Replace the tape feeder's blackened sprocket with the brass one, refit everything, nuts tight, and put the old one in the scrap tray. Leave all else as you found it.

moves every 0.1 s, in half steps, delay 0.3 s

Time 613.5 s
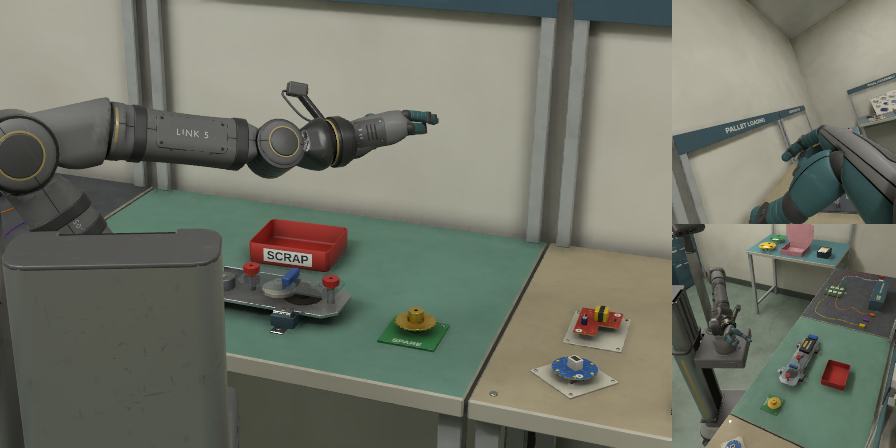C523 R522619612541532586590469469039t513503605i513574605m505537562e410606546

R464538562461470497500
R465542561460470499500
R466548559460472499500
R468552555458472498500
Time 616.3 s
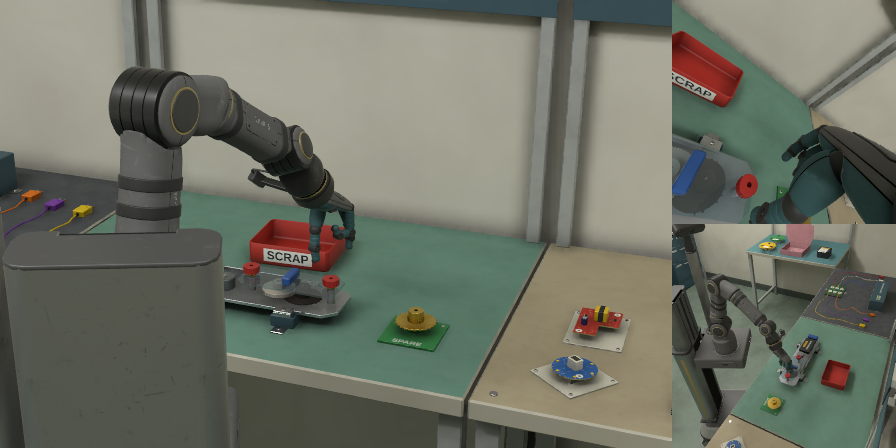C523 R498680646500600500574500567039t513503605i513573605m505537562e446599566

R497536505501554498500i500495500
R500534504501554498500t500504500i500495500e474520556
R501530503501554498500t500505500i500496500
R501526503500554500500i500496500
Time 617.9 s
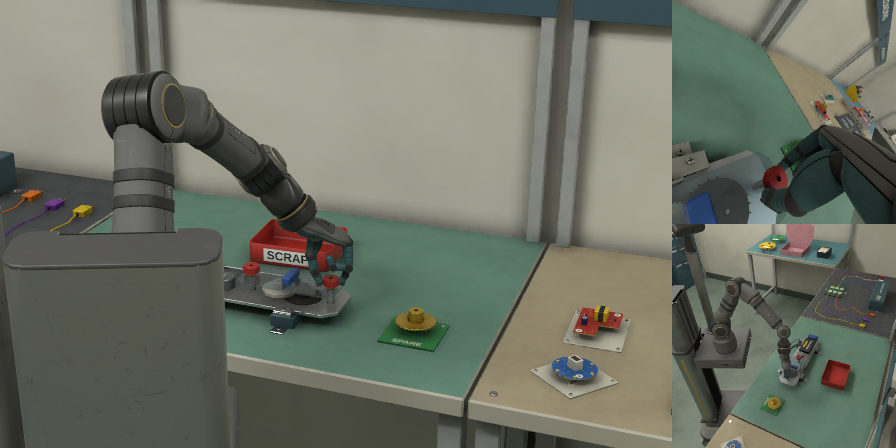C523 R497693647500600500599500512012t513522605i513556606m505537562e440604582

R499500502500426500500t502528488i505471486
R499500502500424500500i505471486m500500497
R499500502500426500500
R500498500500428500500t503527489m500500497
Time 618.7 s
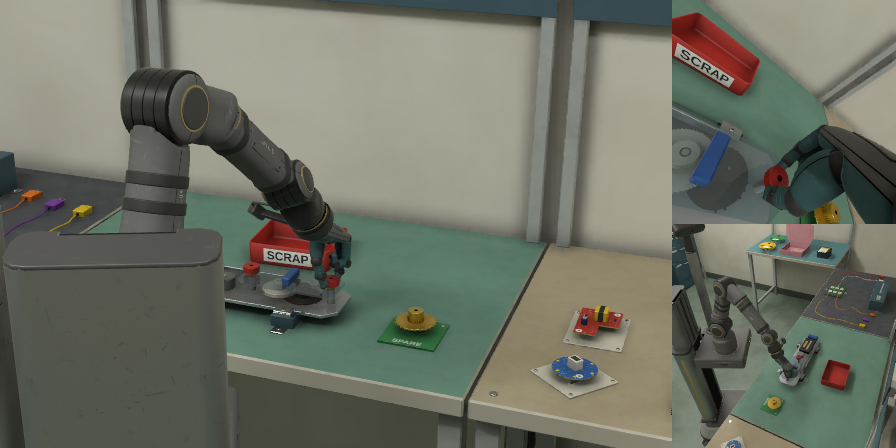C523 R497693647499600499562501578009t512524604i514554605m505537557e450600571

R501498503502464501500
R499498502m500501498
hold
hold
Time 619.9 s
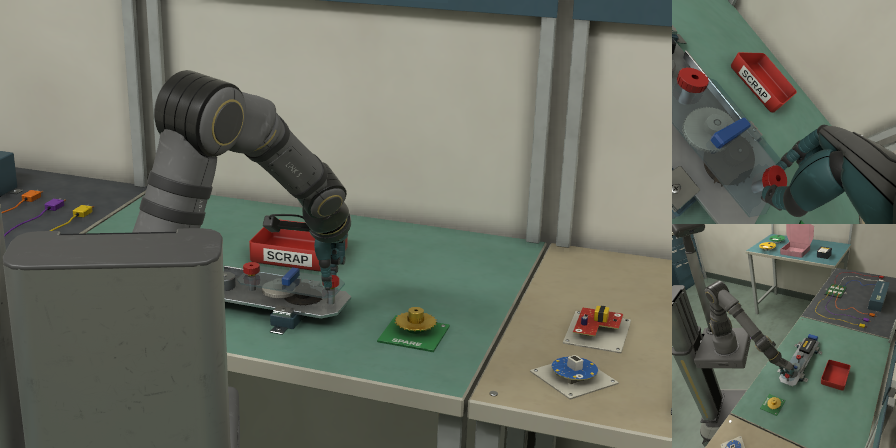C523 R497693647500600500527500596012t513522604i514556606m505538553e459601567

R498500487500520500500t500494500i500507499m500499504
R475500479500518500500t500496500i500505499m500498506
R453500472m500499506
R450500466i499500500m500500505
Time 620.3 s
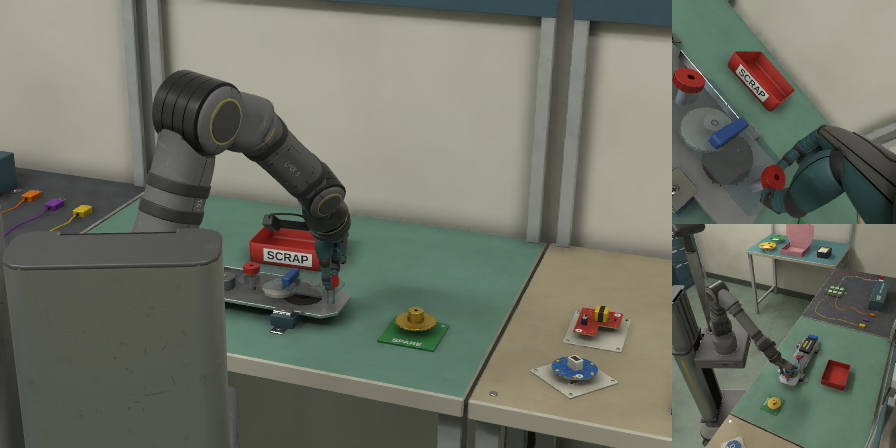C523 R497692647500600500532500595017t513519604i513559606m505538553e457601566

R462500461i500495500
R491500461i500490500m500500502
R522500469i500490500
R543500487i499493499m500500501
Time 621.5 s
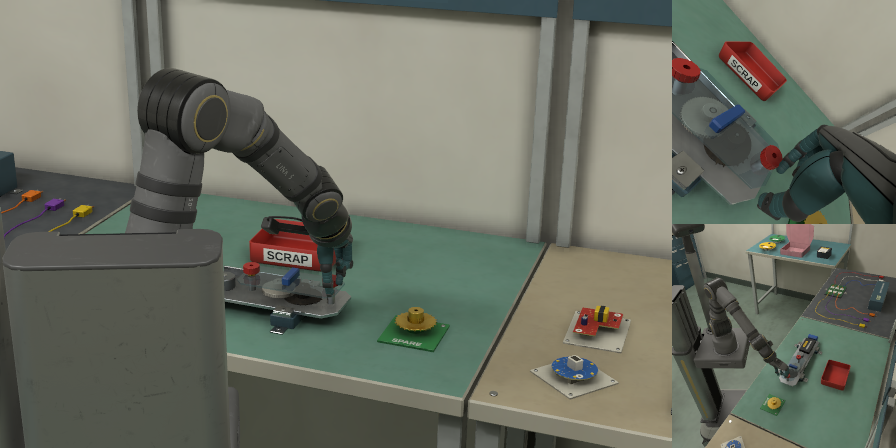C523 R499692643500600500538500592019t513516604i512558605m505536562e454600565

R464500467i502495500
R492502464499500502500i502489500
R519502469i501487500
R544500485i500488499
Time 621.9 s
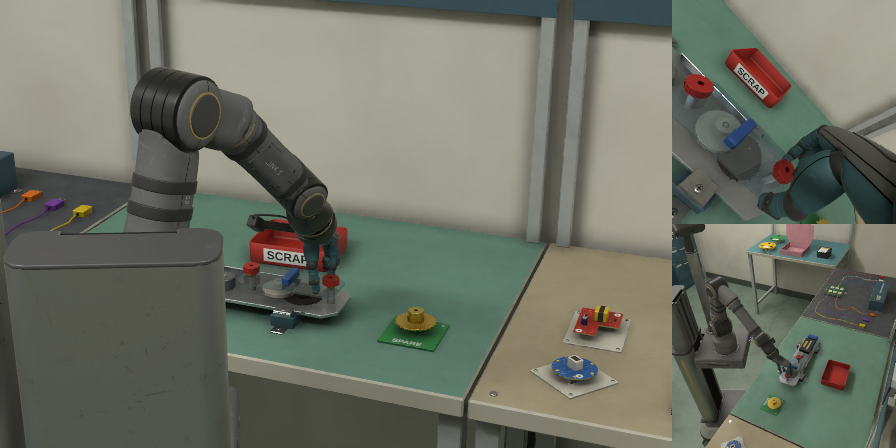C523 R491692643501600500538499592027t513516604i511575605m505536562e450599563

R560500503i499492499
R556502523
R540502535i498504501
R509504539i497509502
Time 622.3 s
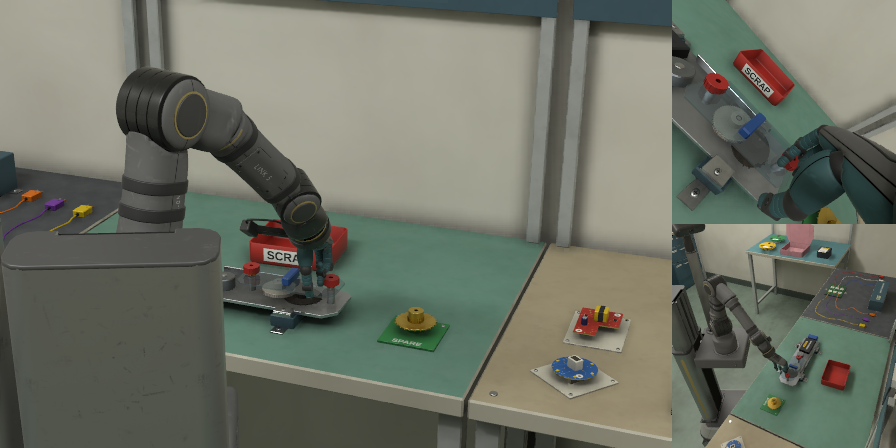C523 R493692639500600500538500593018t513516604i515557605m505536562e450599562

R480502532i497512502
R457502516i498512501
R442502498i499508500
R445502479
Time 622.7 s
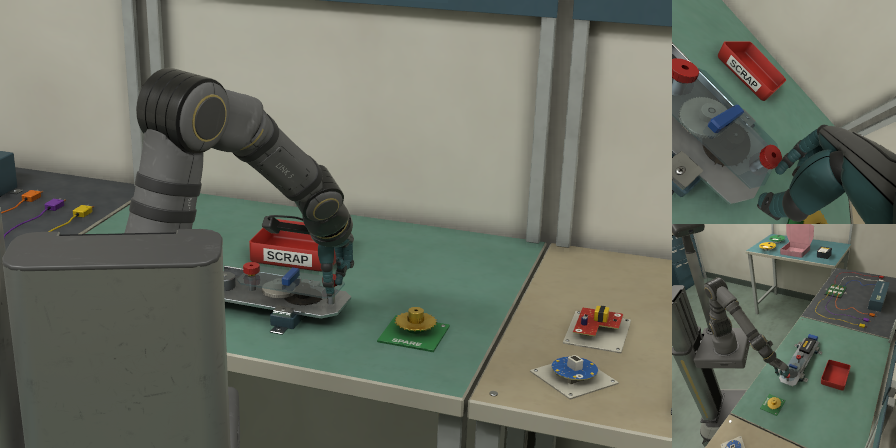C523 R499692643500600500538500592018t513516604i512556605m505536562e454600566

R462500466i502495500
R491500463i502490501
R519500469i501486500
R546502486i500487500
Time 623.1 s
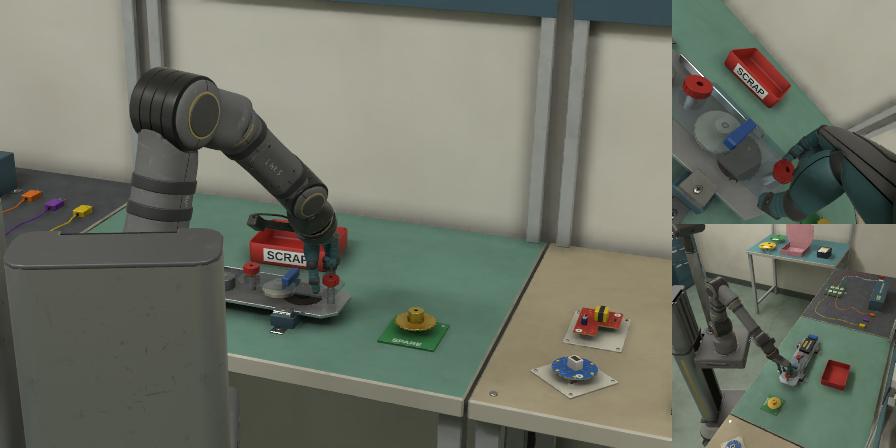C523 R491692643500600500538500592027t513516604i511575605m505536562e450599563

R562502504i499491499
R556502523i498498500
R539502537i498505500
R510502540i498510501
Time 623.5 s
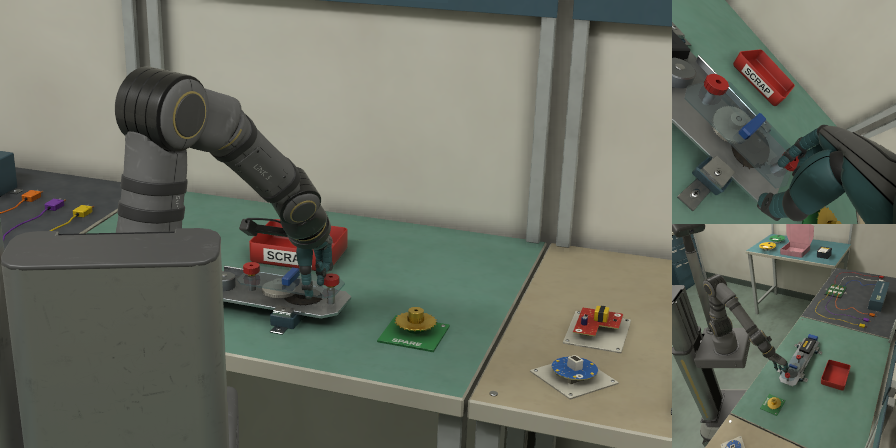C523 R493692639500600500538500593018t513516604i514557605m505536562e450599563

R482502538i498512502
R459502521i499511502
R444502502i500507501
R450500480
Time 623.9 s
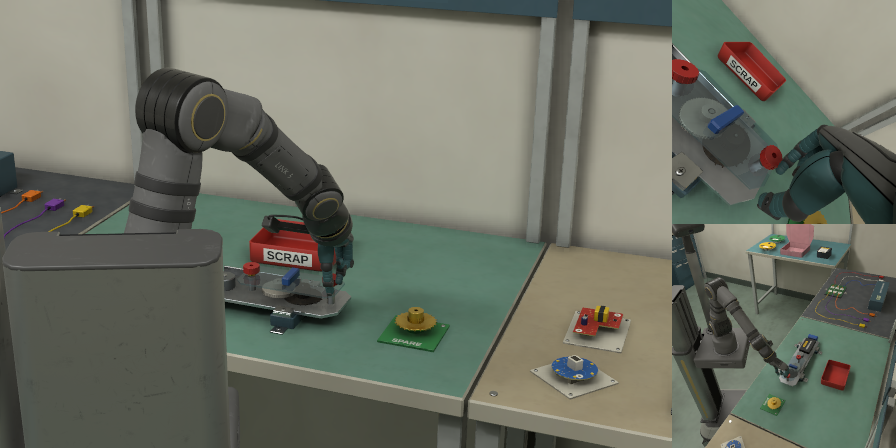C523 R499692643500600500538500592018t513516604i512557604m505536562e454600566

R464500465i501497500
R494500460i501495499
R521500466i500495499
R545500484i499496499
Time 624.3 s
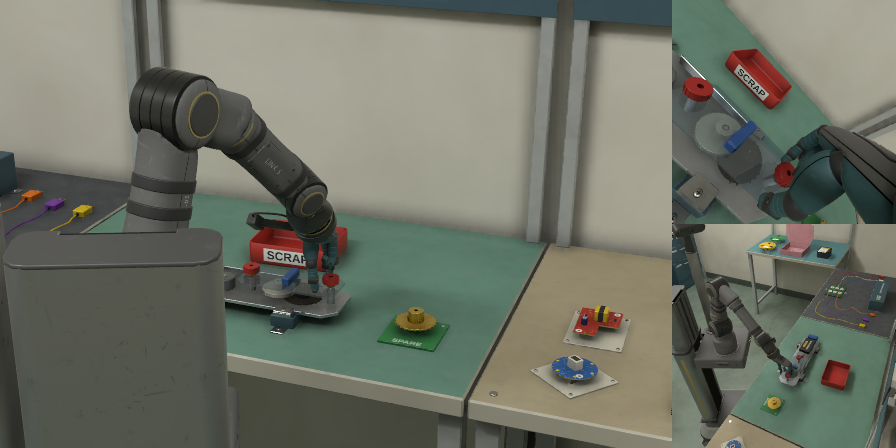C523 R491692643500600500538500592025t513516604i512570606m505536562e450599564

R558500502
R555502525i499503501
R540504540
R516504545i499508502
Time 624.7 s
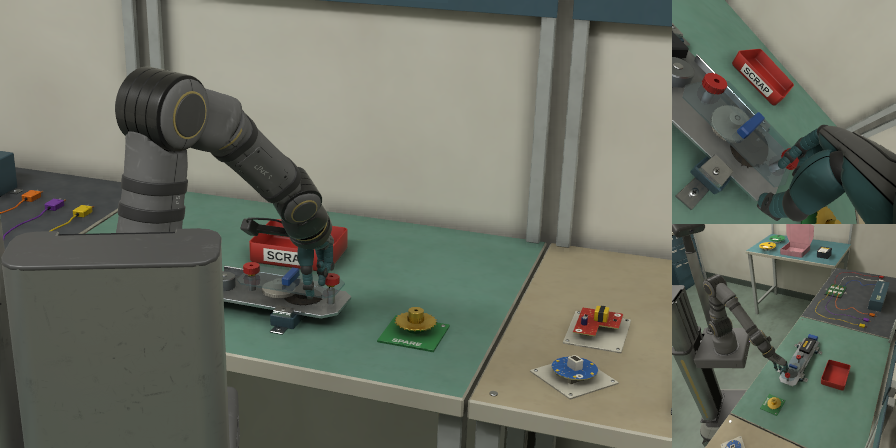C523 R493692638500600500538500593019t513516604i513558604m505536562e450599563

R498502542i500506501
R489498533i500502500
R487498525i501499499
R490500515i500498499
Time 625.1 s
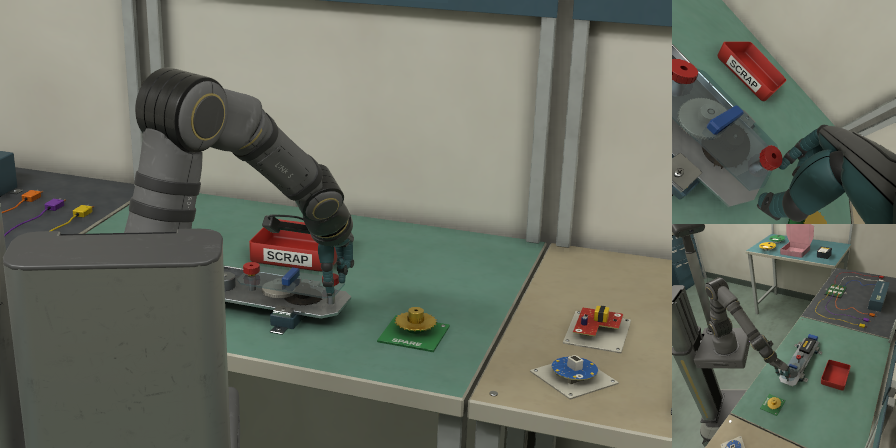C523 R499692644500600500538500592021t513516604i512564606m505536562e454600567

hold
Ri500499500
R499500502
hold
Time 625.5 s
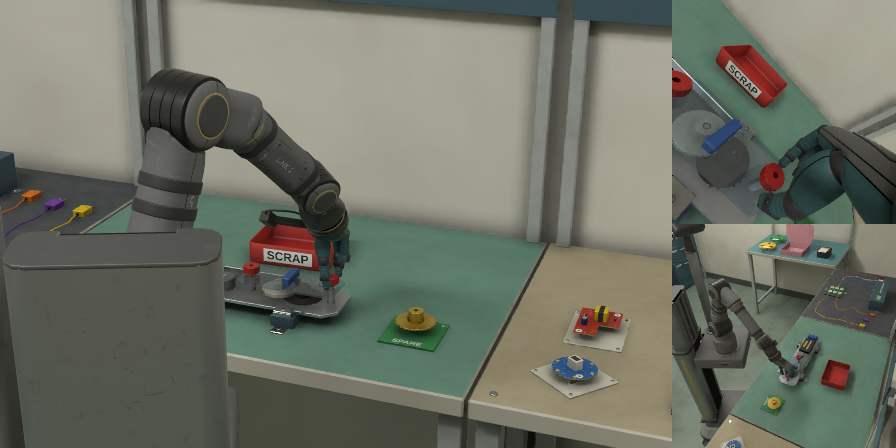C523 R497692647500600500538500592021t513516604i513563605m505536562e454600568

hold
R499500502500498500500t500502500i500498500
R499500502500496500500t500505500i500496500
R500502500500494500500
R500502500500492500500t500504500i500496500
R502502501500480500500t500504500i500496500
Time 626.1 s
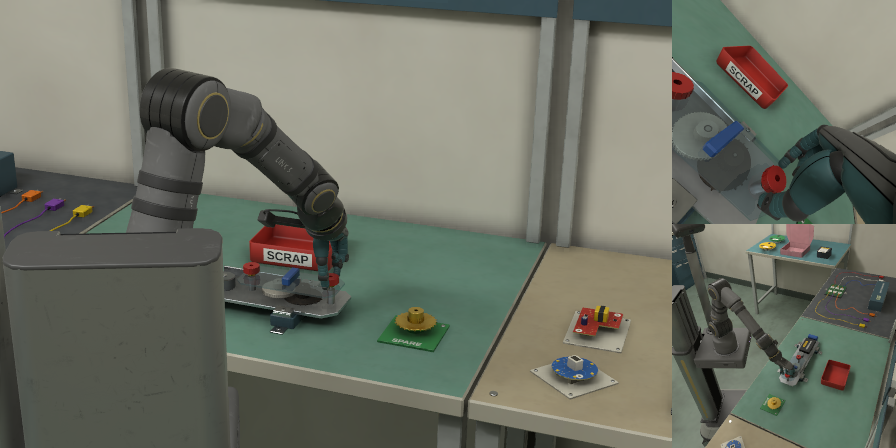C523 R497692647500600500538500593020t513517604i513562605m505536562e454600568

R502500501500466500500t500504500i500496500
R502500501500456500500t500504500i500496500
R502498501500452500500t500502500i500498500
R499498502500450500500t500506498i501495498m500500499
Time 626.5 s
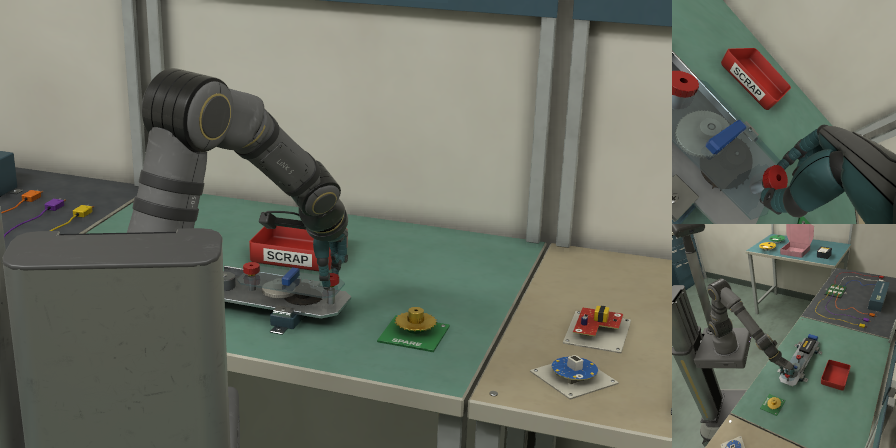C523 R497692647500600500531500595013t513522605i513557605m505536562e456601568

R501496503500450500500t500510497i501491497m500500497
R502496501500448500500i501490497
R502496501502452501500t501510498m500500497
R500498500502464501500m500500497
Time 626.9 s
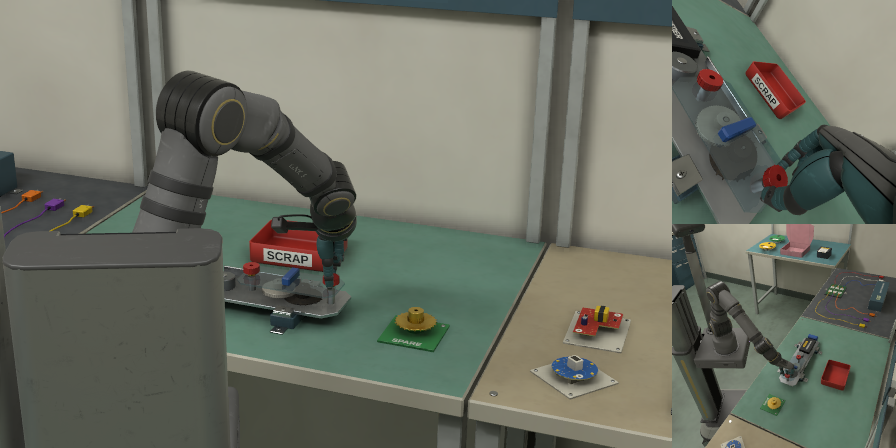C523 R497692647500600500506500600011t513523604i513556605m505536562e461602568

R500498500
Rt501510497m500500497
hold
hold
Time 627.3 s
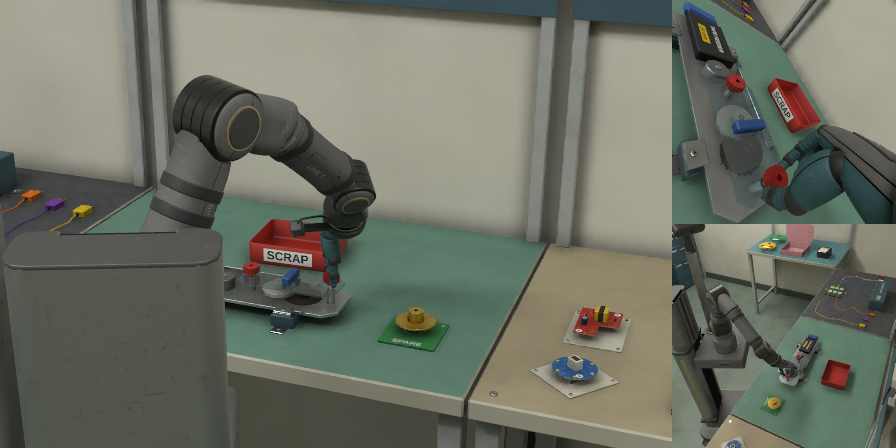C523 R497692647500600500482500598010t513523604i513556605m505537558e465604569

Rm500500498
R499498502
R499488502
R503476504498502499500m500501499
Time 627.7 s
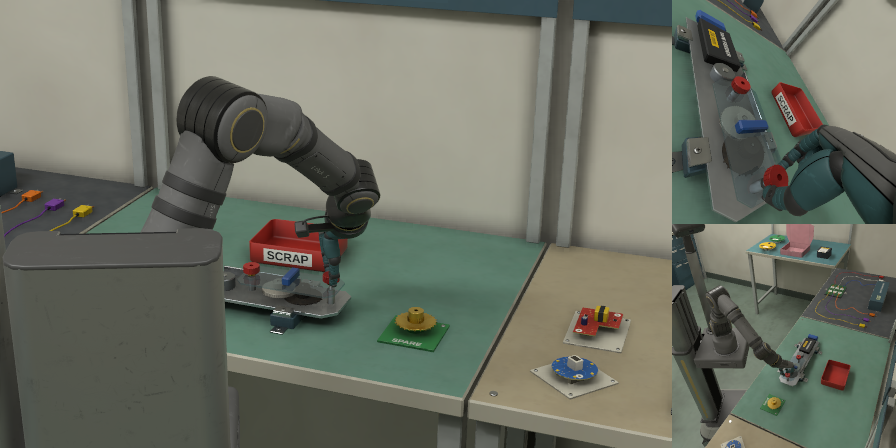C523 R497691647500600500480500598010t513524604i513556605m505537555e465604569

R516468513500510500500
R530470525500520500500
R544478540500534500500
R556486548500542500500
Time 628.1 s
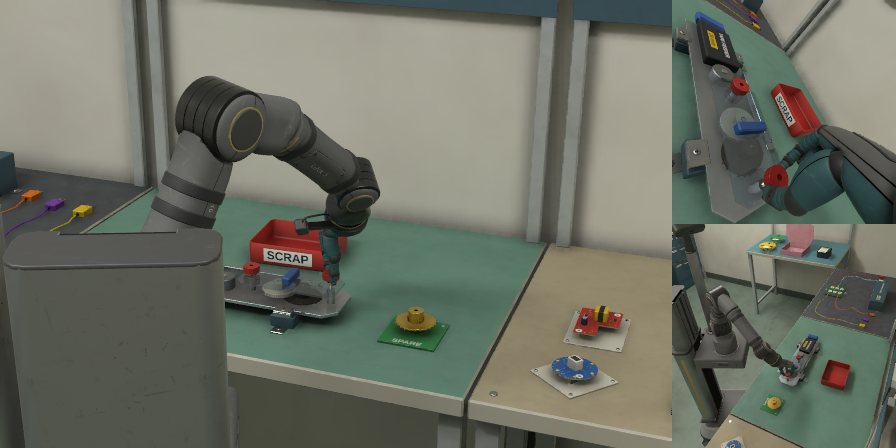C523 R497689648500600500480500598010t513524604i513556605m505537553e464603569

R560494553500548500500
R558504552500550500500
R554518547501552498500
R550534543501552498500
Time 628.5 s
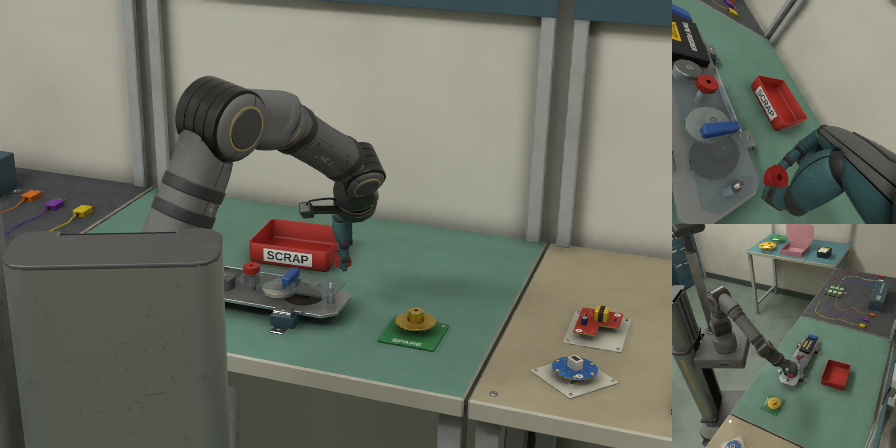C523 R504686653500600500498500600010t513524604i513556605m505538553e465605572

R540550535503552499500
R532562529503550499500
R521572520501548498500
R513576514501544498500
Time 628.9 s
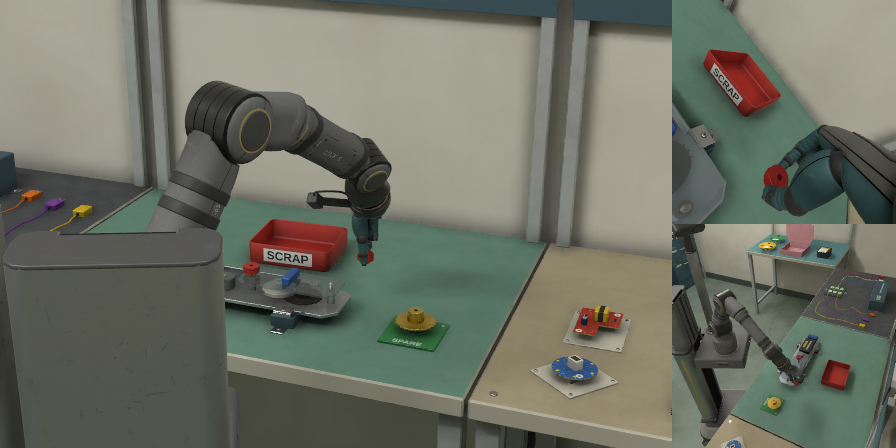C523 R513689661500600500526500597010t513524604i513556605m505538553e466608580

R508570507501534498500
R504556502500524500500
R502536501
hold
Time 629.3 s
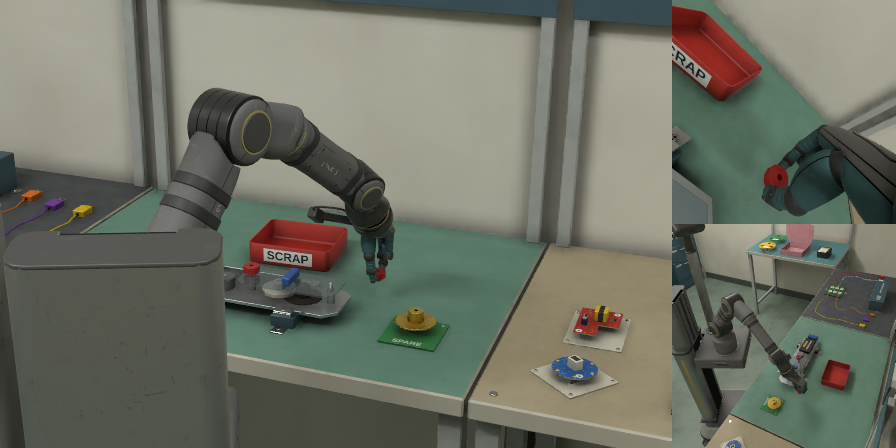C523 R516700664500600500549500587010t513524604i513556605m505538553e465612588

hold
hold
hold
Rt501505499i501495499
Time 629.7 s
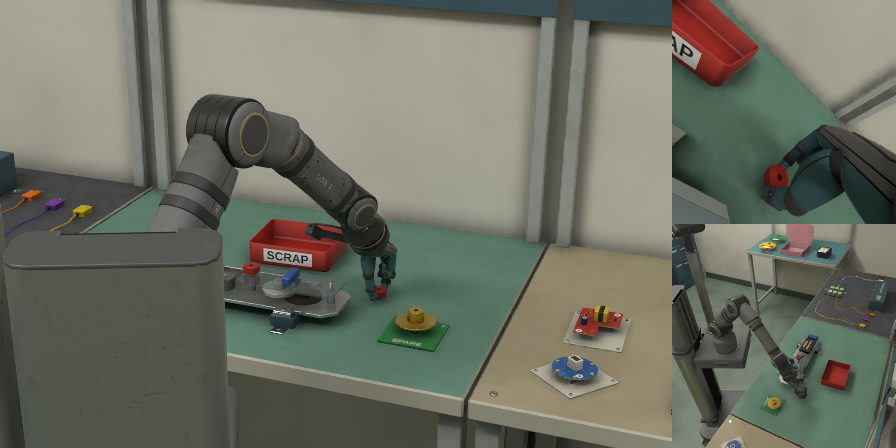C523 R516706664500600500556500583010t513524604i513556605m505538553e464614591

R500502500500498500500t500500501i500499500
R500500500t500499500i500501500
R500496500t500499500i500502500
R500476500500504500500t500498500i500502500
R497452501500510500500t500497500i500503500
R488420501500520500500t500491500i500508500m500499503
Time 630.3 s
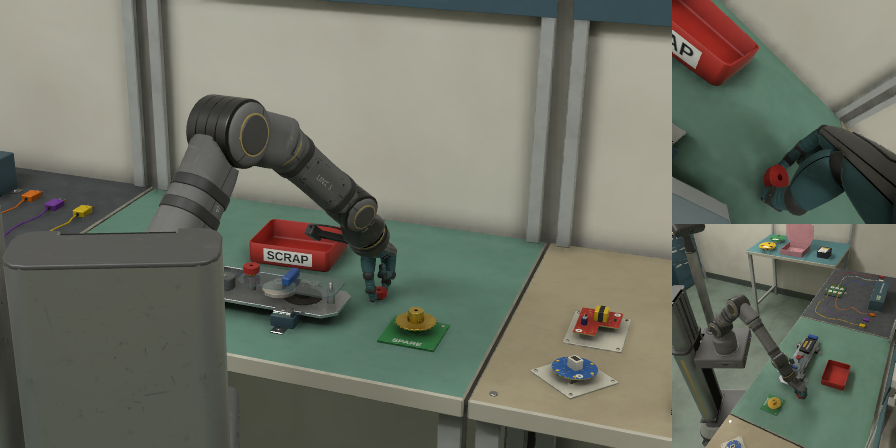C523 R516706664500600500555500583013t513522605i513557605m505538553e465614590

R476398498500530500500t500488500i500511500m500500505
R455390496500538500500i500508500m500500505
R435394494500542500500m500500505
R415412493500546500500i500502500m500500504
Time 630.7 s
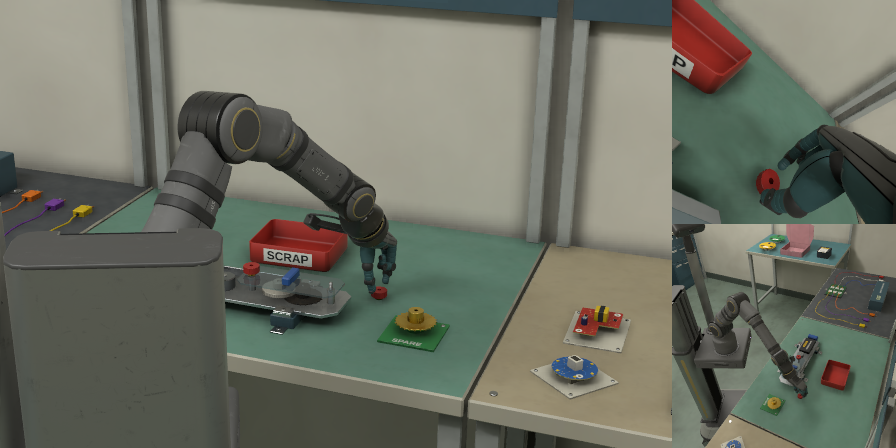C523 R516699664500600500560500580021t513516605i513563605m505537555e457611590

R400434491500548500500m500500503
R388458492498548499500
R382476491498548499500
R376490490498548499500m500500501e413506480
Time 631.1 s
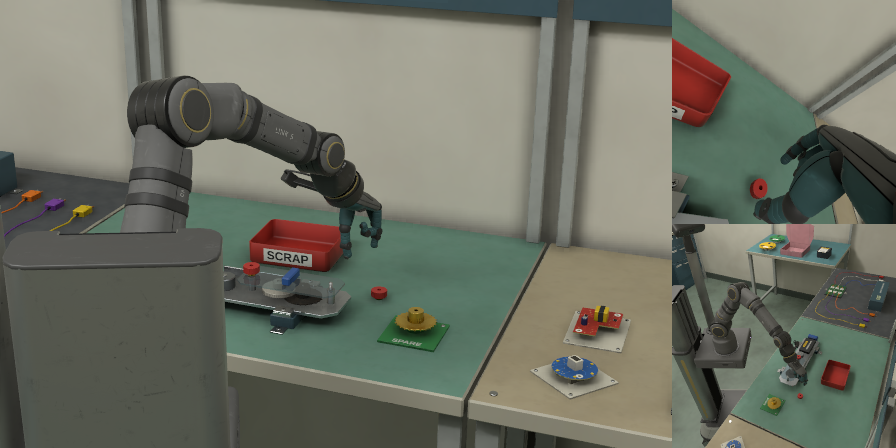C523 R505683663499600500577500564032t513509605i513570605m505537561e440606586

R372498488498548499500
R371508489501546498500
R376516490501542498500
R400526491500534500500
